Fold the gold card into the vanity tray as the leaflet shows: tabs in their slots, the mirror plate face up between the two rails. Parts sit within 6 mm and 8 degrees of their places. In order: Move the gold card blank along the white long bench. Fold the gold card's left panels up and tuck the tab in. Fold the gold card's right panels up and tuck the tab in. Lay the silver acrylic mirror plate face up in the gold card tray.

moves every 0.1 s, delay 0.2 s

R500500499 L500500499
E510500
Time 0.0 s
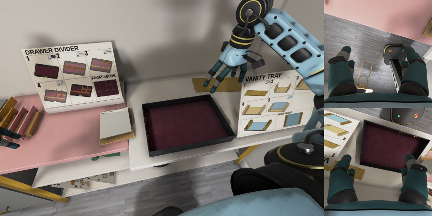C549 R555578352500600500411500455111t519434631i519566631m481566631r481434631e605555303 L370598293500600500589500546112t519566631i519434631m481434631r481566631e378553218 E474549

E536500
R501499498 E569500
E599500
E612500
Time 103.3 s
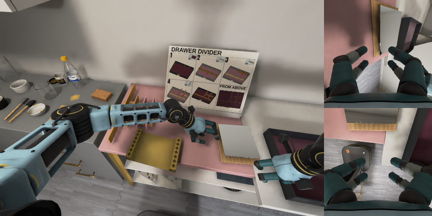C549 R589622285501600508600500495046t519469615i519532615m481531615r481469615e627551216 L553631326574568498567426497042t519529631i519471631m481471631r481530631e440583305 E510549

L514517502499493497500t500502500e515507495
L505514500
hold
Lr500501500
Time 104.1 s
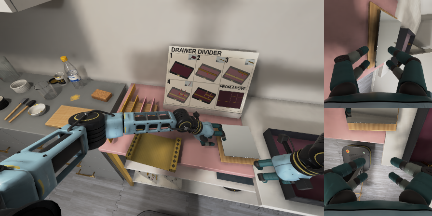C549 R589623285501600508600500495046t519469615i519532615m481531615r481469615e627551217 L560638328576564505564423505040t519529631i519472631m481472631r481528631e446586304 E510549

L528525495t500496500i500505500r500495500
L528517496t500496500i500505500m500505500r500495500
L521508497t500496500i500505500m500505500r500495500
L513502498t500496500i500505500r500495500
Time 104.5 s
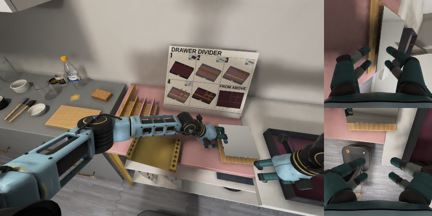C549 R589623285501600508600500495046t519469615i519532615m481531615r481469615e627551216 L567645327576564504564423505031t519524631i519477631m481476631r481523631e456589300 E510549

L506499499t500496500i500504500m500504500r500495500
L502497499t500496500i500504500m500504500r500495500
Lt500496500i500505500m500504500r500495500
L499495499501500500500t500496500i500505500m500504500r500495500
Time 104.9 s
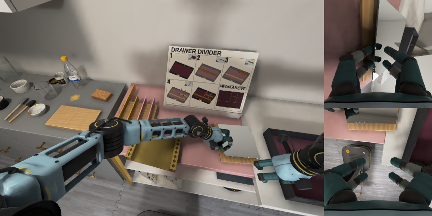C549 R589623285501600508600500495046t519469615i519532615m481531615r481469615e627551217 L571646327576564504564424505020t519519631i519483631m481482631r481518631e460589299 E510549

L499490499502500500500t500496500i500505500m500504500r500495500
L500482499503501500500t500496500i500505500m500504500r500495500
L503473499504501500500t500496500i500505500m500504500r500495500
L506465498505501500500t500496500i500505500m500504500r500495500
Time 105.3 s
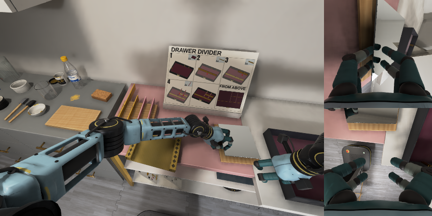C549 R589623285501600508600500495046t519469615i519532615m481531615r481469615e627551217 L571643327576564506564424503009t519514631i519488631m481487631r481511631e459588300 E510549

L511458497505502499500t500496500i500501500m500504500r500494500
L514454497505503499500t500496500m500504500r500497499
L515449497504503499500t500496500i500499499m500505500r500500499
L512448497503502500500t500496500m500499500
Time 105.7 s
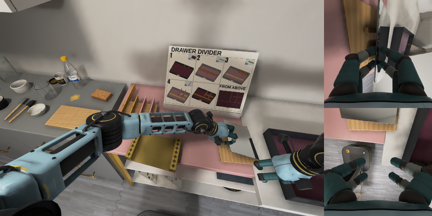C549 R589623285501600508600500495046t519469615i519532615m481531615r481469615e627551217 L575630327577564508564423498003t519509631i519490632m481490631r481508632e459582303 E510549

L498460496502497500500t500497499i500507497m500507497r500492497
L482476494501491501500t500488494i500523489m500520489r500476488
L467488492501485500500t500481487i500534478m500533478r500466477
L459491491500481500500t500478485i500535475m500536473r500465473
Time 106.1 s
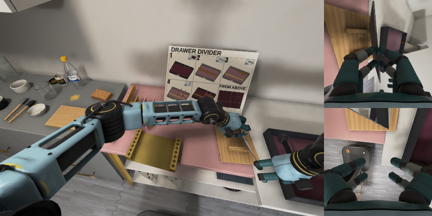C549 R589623285501600508600500495046t519469615i519532615m481531615r481469615e627551217 L576616326576564512565424497000t519506631i519492630m481491631r481506631e458576306 E510549

L455492490500479500500r500466474
L455492490500479500500i500533476m500535474
L455493490501479500500
L455493491501479500500t500479487e474509496
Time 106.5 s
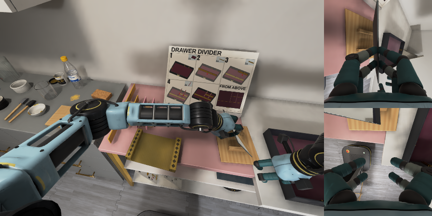C549 R589623285501600508600500495046t519469615i519532615m481531615r481469615e627551216 L562613323571564529564424511000t518506629i519493630m481493630r481505630e446579307 E510549

L454495491501478501500
L454496491501478501500
L454498490500478501500
L455498491500478501500e484507495
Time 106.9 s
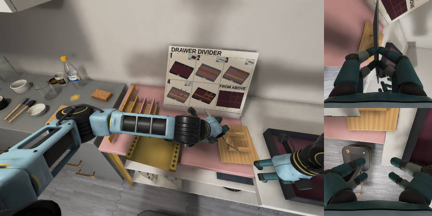C549 R589623285501600508600500495046t519469615i519532615m481531615r481469615e627551217 L548611321563564544560424524000t518506629i519493630m481493630r481505630e437583305 E510549

L455500490500479501500e486493502
L455501491501478501500e490478509
L454502491501478501500e493470512
L454504491501478502500e496472511
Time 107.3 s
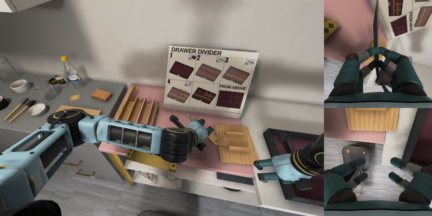C549 R589622285501600508600500495046t519469615i519532615m481531615r481469615e627551217 L533611318550564559553424538000t518506629i519493630m481493630r481505630e431581305 E510549

L454505492500478502500e498477508
L454506492500478502500e499482506
L454506491500478501500e499489503
L454507491500478502500e500490503
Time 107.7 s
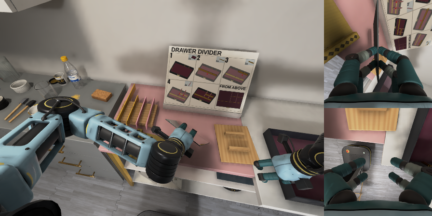C549 R589623285501600508600500495046t519469615i519532615m481531615r481469615e627551217 L516612315531563571540424551000t518506629i519493630m481493630r481505630e429573308 E510549

L455507491500478502500e502490503
L456507492501479502500e503487504
L463506493501482501500e504487504
L472504495500486501500e503487504
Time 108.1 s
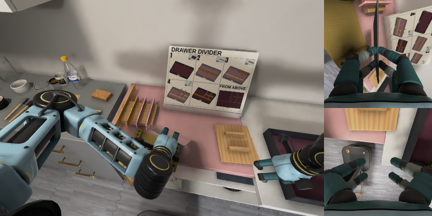C549 R589623285501600508600500495046t519469615i519532615m481531615r481469615e627551217 L502614313514563576529424558000t518506629i519493630m481493630r481505630e429569309 E510549

L483502497e504490502
L492501498e503495501
hold
hold
